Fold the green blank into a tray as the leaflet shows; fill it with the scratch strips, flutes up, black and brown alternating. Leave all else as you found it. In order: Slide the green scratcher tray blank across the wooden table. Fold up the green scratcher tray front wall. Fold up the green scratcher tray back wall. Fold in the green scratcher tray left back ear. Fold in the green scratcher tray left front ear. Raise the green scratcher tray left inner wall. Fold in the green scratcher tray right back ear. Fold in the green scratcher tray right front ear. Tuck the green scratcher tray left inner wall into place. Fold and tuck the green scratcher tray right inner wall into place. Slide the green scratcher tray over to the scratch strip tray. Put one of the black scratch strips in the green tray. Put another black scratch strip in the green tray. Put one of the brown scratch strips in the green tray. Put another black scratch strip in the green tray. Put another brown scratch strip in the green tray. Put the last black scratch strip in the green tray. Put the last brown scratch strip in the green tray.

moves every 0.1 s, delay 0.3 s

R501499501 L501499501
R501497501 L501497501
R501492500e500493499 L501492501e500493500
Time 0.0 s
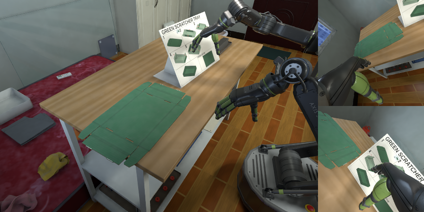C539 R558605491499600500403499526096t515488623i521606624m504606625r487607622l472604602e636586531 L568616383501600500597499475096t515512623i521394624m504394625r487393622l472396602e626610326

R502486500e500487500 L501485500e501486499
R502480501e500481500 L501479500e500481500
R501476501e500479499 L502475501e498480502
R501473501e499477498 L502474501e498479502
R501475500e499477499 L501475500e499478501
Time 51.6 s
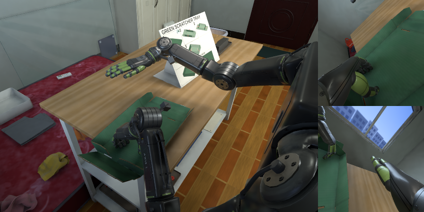C539 R470621440460588476424453455029t555604574i526643597m504653602r482645597l460623585e569603428 L481645373503600497577496437055t515488624i521418626m504418625r487418622l472415609e514630293

Lm499499501
Li501498500
Li501497500
Lm500497501
hold
R499499499 Li501496501
hold
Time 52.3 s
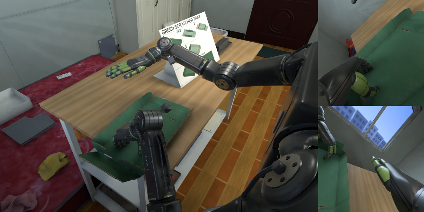C539 R470621440460588476424453455029t555604574i526643597m504653602r482645597l460623585e569603428 L480646374501600499577498437053t515488624i521420625m504420625r487418622l472415609e515630292

hold
Rl499501498 Lm500496501
Rt505497502i500498503m500499501 Li500496500
Rt520478513i498489511m500492507r500497503
Rt521449532i496477520m500480516r502489511l502499502
Rt497422544i495469522m500465519r503480516l506493508 Li500495500
Rt453408539i497478515m500465516r504474518l510485514
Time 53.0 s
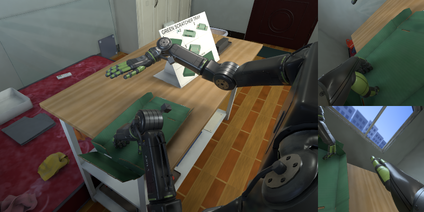C539 R470621440460588476424453455030t558603575i526643598m504653603r482645597l460623586e569603428 L480646373501600499577498437054t515488624i521419625m504419625r487418622l472415609e515630292

Rt445432522i498483509m500476508r503474514l509487512 Lm499496502
Rt456461505m500486503r502481509l505492506 Lm499495502
Rt480481496l503495504
Rt490491497 Li501496501m500495502
R500503501500502500500
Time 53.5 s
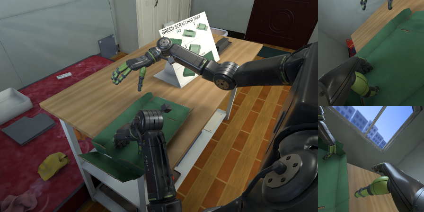C539 R470621440460588476424453455095t530500626i521609623m504611625r487614619l470608599e568603428 L480646373501600499577498436054t515488624i521419625m504419625r487418622l472415609e515630292

R500509503500505500500 L501506498498501499500
R500517506500509500500
R499524509500513500500 Lm500494501
R499529511500515500500
R499529510500515500500
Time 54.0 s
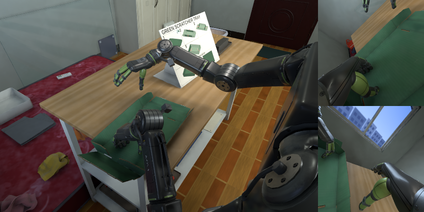C539 R469624441458588478422453459096t515488623i521606624m504606626r487607622l472605602e569604427 L480645373501600499577499436055t515488624i521418626m504419625r487418622l472415609e514630292

R507517504500511500500 Li500497500
R519498496
R525485487501499500500
R523483478501496500500 Li500497500
R516486472500493500500
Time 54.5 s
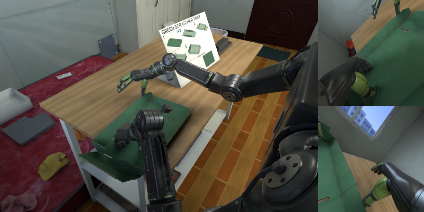C539 R471635445455588488414453479096t515488623i521606624m504606626r487607622l472605602e576614424 L480645373501600499577499436055t515488624i521418626m504418625r487418622l472415609e514630292

R509488468499489500500t501499500
R502491467499488500500t502499500 Li500498499
R495494466500487499500
R487498468500489500500t502500500 Li500499500
R480501471499492500500
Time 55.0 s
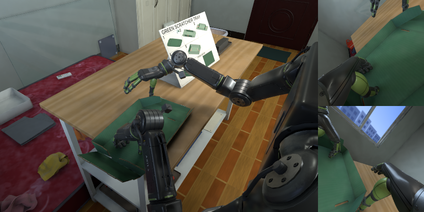C539 R481628432456588483418453468096t514488623i521606624m504606626r487607622l472605602e586620424 L481645373501600499577499436055t515488624i521417626m504418625r487418622l472415609e514630292

R475506478499495500500
R470509486500498500500e477488497
R477509493e485489501 Li500501500
R490504498t500502501e494495501 Lm501495502
R507493502
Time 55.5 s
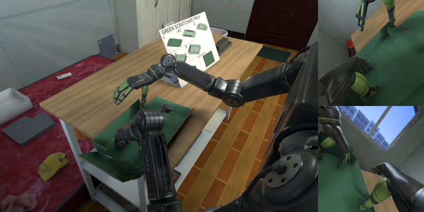C539 R471629417460588476424453456096t516487623i521606624m504606626r487607622l472605602e577618420 L480646373501600499577499436055t515488624i521417625m504418625r487418622l472415609e514630292

R521479506
R531472506t499500500 Li500501501
R535474503 Lm500494502
R539483498
R543494493 Li500502500m500494502
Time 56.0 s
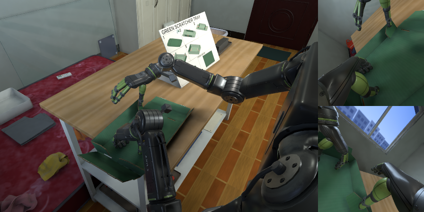C539 R473625418459588476424453456096t516488623i521606624m504606626r487607622l472605602e577616422 L480646373501600499577499436055t515488624i521417625m504419625r487418622l472415609e514630292

R545502491
R545504490
R545503491
R545503491 Lm500493502
R544503490
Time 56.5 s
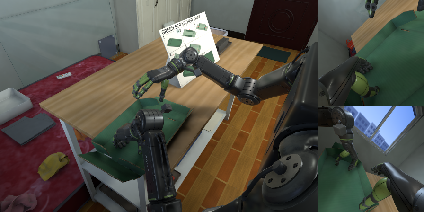C539 R495620416459588477424453456096t515488623i521606624m504606626r487607622l472605602e596621427 L480645373500600499577499436055t515488624i521417626m504419625r487418622l472415609e514630292

R545504490 Li499503500
R542508491499499499500e544502490
R538515492e542502485
R525526494e532504483 Lm500493501
R508537498e516508482 Li500502499
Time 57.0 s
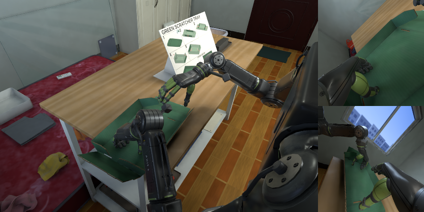C539 R520622411459588477424453456096t515488623i521606624m504606626r487607622l472605602e621624426 L480645373500600499577499436055t515488624i521418626m504418626r487418622l472415609e514630292

R493528505e498507492
R483504514
R476488516 Li501500500
R472484511 Lm500495502
R470485502 Li501499501
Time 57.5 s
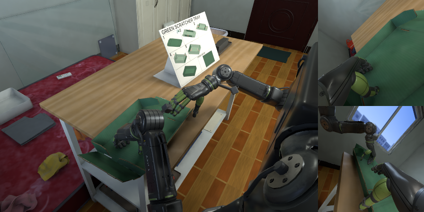C539 R527635411459588476424453456096t515488623i521606624m504606626r487607622l472605602e633627419 L481646373500600499577499436054t515488624i520420625m504417625r487418622l472415609e514630292

R470487494
R472490485t499501500 Li500498501
R475493478
R481498472 Li500497500m500495502
R488503469
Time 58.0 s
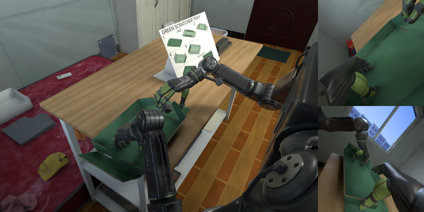C539 R512628413460588476424453456096t516487623i521606624m504606626r487607622l472605602e617626424 L481645373500600499577499436054t515488624i521420625m504417625r487418622l472415609e514630292

R496507468 Li500496500
R504509468t500502501
R506508476 Li500497500m500495502
hold
R499493507t501501500e497499501
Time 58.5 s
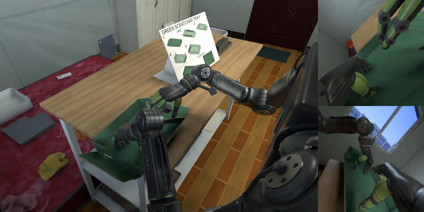C539 R505629398460588476424453456096t514487623i521606624m504606626r487607622l472605602e609629420 L481645373500600499577499436055t515488624i521419625m504418625r487418622l472415609e514630292

R495480521
R490473529t501499500 Li500501500m500496502
R485474533t501498500 Li500502500
R493483535499498499500
R509496536496495498500
